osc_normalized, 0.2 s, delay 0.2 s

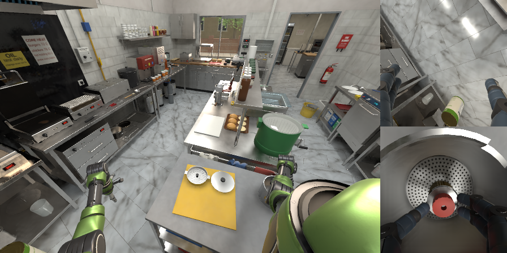R 338 -737 953, 9 -3 -100, 95 -31 10, 42, tips 0 -30 146, 12 29 147, -12 29 146. L 727 220 1009, 48 0 -88, -88 0 -48, 126, tips 0 75 145, 12 -74 147, -12 -74 147. Base. Camera 116 -37 1816, 74 -31 -59, -39 -92 0

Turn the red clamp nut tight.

[0.003, -0.004, -0.005, 0.003, -0.006, 0.659, 0.33, 0.000, 0.000, 0.000, 0.000, 0.000, 0.000, 0.000, 0.000, 0.000, 0.000, 0.000, 0.000, 0.000, 0.000, 0.000, -1.00, 0.000, 0.000, 0.000, 0.000, 0.000, 0.000, 0.000, 0.000, 0.000, 0.000, 0.000, 0.000]
